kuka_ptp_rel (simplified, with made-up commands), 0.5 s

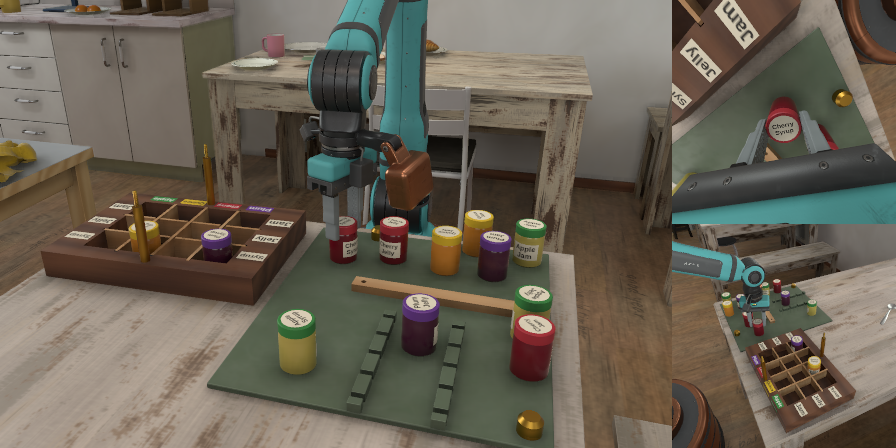R joints -10 -1 115 0 66 -66, 605 100 66, 0 0 -100, -97 23 0, 43. Camera 1388 472 467, -82 -40 -42, -44 90 -1

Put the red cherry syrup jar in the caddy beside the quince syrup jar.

PTP_REL {A1 0.59, A2 -0.77, A3 -2.86, A4 -0.06, A5 3.69, A6 -1.56}
GRIP(38.3)
